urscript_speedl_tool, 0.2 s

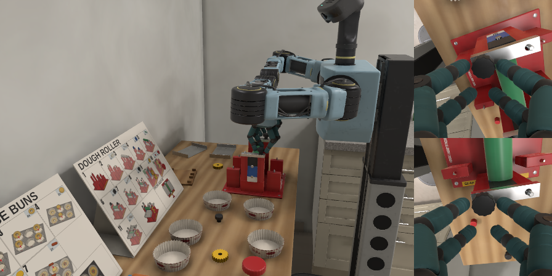R 236 431 1344, 0 100 0, -92 0 39, 29, tips 18 -22 131, 19 23 131, -19 17 129, -19 -16 129. L 193 432 1176, 0 100 0, -82 1 57, 28, tips 19 22 131, 19 -22 131, -19 -15 129, -19 15 129. Base. Camera 612, -1 32 95, 100 2 0

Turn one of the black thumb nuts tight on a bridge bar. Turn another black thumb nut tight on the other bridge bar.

speedl(in_tool([0.009, 0.041, -0.002, 0.01, 0.00, -2.14]), a=5) # right
rq_move(182) # right
set_thumb([0.000, 0.000, 0.000]) # right
set_index([0.000, -0.005, -0.001]) # right
set_middle([0.000, 0.016, 0.004]) # right
set_ring([0.000, -0.016, 0.005]) # right
speedl(in_tool([0.008, 0.038, 0.000, 0.00, 0.01, -2.15]), a=5) # left
rq_move(186) # left
set_thumb([0.000, 0.000, 0.000]) # left
set_index([0.000, 0.000, 0.000]) # left
set_middle([0.000, -0.014, 0.003]) # left
set_ring([0.000, 0.014, 0.003]) # left
set_base([0.000, 0.000, 0.00])
